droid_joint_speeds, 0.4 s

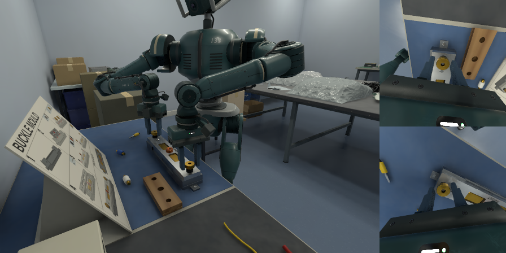R joints 54 46 -72 129 66 -98 79, 323 -150 871, 0 0 -100, 3 100 0, 38. L joints 87 20 -103 79 -90 76 -78, 515 77 873, 1 1 -100, 68 -74 0, 38. Torso joints 397. Base. Camera 992 256 1188, -88 -32 -36, -34 94 -3

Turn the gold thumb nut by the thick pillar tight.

[0.17, 0.04, -0.19, 0.00, 0.07, 0.12, -1.96, 0.65, -0.01, 0.00, 0.02, -0.01, -0.02, 0.03, 1.93, 0.66, 0.000, 0.000, 0.000, 0.000]
